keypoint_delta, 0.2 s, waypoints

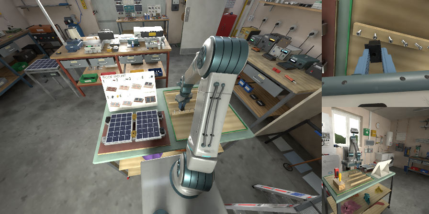R 157 604 526, 1 100 0, 88 0 47, 22. Base. Camera 738, 0 76 65, 100 0 0

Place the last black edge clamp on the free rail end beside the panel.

R437495474523499504476499494 B500500500
